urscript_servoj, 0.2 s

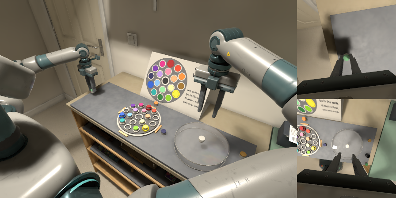R joints 120 46 -98 102 -67 99 -124, 560 -268 248, 0 -1 -100, 0 -100 1, 44. L joints 86 67 -78 101 90 -98 33, 567 466 62, 0 0 -100, 0 -100 0, 25. Torso joints 618. Base. Camera 54 -364 664, 64 47 -61, 58 -81 -1
servoj([2.1027, 0.8073, -1.7120, 1.7850, -1.1646, 1.7351, -2.1571]) # right
rq_move(167) # right
servoj([1.4931, 1.1712, -1.3574, 1.7589, 1.5638, -1.7107, 0.5839]) # left
rq_move(206) # left
set_torso([0.618])
set_base([0.000, 0.000, 0.0000])

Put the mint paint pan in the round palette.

servoj([2.1016, 0.8077, -1.7125, 1.7849, -1.1654, 1.7343, -2.1577]) # right
servoj([1.5322, 1.1186, -1.3391, 1.8349, 1.6035, -1.7646, 0.7161]) # left
rq_move(255) # left
